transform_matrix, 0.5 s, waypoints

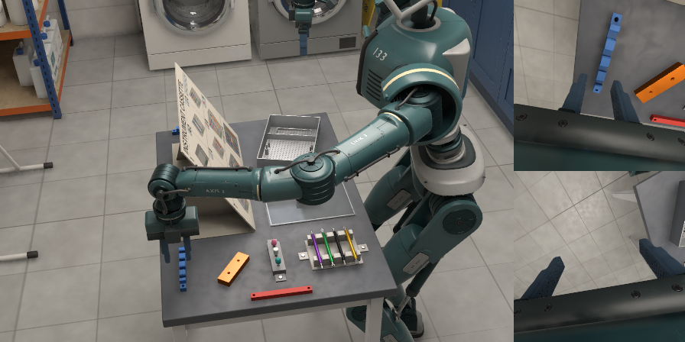R 293 -387 1001, 0 0 -100, 7 100 0, 110. L 587 410 889, 0 -1 -100, -99 -15 0, 36. Base. Camera 307 1523 1968, 6 -79 -60, -100 -4 -5
right matrix: -0.998 0.067 -0.003 0.293 0.067 0.998 0.000 -0.387 0.003 0.000 -1.000 1.001; gripper: 0.110
left matrix: 0.153 -0.988 0.002 0.587 -0.988 -0.153 -0.006 0.410 0.006 -0.001 -1.000 0.889; gripper: 0.036
base: 0.000 0.000 0.000

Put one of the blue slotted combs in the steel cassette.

right matrix: -0.998 0.067 -0.003 0.293 0.067 0.998 -0.001 -0.387 0.003 -0.001 -1.000 1.001
left matrix: 0.140 -0.990 0.002 0.585 -0.990 -0.140 0.003 0.394 -0.002 -0.003 -1.000 0.860
